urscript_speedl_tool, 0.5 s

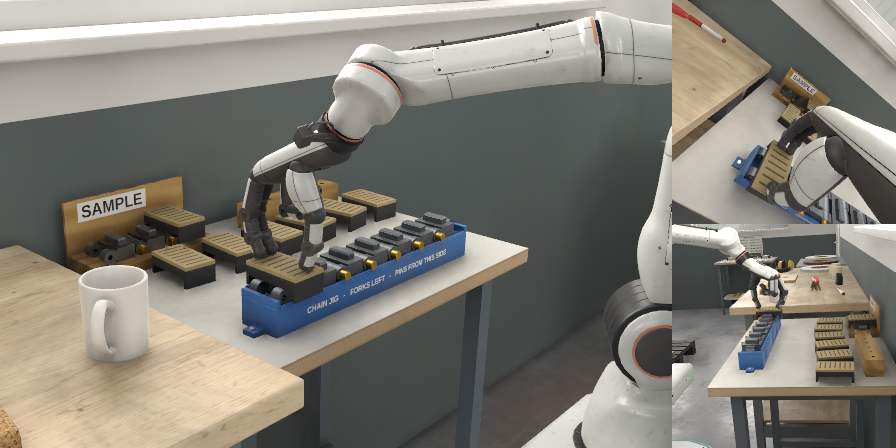R -66 426 1155, -1 100 0, -75 -1 66, 62, tips 21 24 176, 33 107 178, 9 106 177, -14 57 94, -30 55 85. Base. Camera 538, 1 32 95, 100 -2 0

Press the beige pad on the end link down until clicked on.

speedl(in_tool([-0.001, -0.001, 0.011, 0.00, 0.00, 0.00]), a=5)
rq_move(127)
set_thumb([0.000, -0.004, 0.001])
set_index([0.003, 0.006, 0.001])
set_middle([0.002, 0.013, 0.002])
set_ring([0.000, 0.000, 0.000])
set_little([0.000, 0.000, 0.000])
set_base([0.000, 0.000, 0.000])
